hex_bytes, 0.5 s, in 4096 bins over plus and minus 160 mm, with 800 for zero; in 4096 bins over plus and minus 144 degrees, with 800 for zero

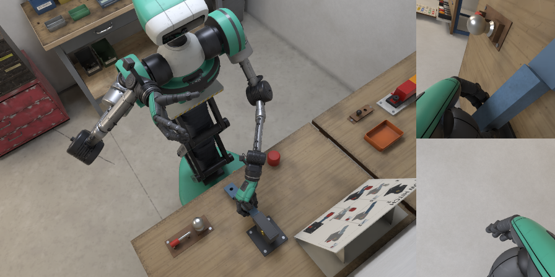R -127 611 484, 96 -14 -26, -26 4 -97, 96, tips 15 -12 123, 21 106 124, 4 106 125, -13 107 122, -28 104 102. L 17 1231 460, 32 83 -46, 82 0 57, 31, tips 16 -26 124, 25 -73 125, 7 -73 125, -10 -42 56, -22 -42 51. Base. Camera 2166, -11 83 55, 99 13 0

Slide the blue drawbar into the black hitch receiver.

800800800800800800000800800800800800800800800800800800800800800800ADD7E66458078088054A47F18FD8057ED73A8027F173A80280382085280582285A800800800
